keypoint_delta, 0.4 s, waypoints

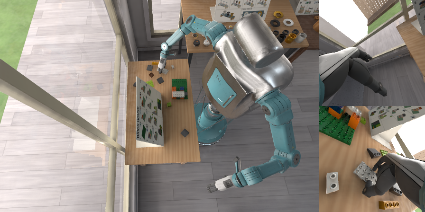R -4 1330 874, 0 100 0, -46 0 -89, 23, tips 16 20 107, 17 73 108, 7 43 74. L 294 1050 -31, 0 100 0, 89 0 45, 96, tips 15 12 123, 21 -106 124, 4 -106 125. Base. Camera 1332, -2 93 37, 100 2 0

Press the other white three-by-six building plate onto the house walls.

R502495498497501495501501503t500503499i500498499m500500496 L500500500 B500500500
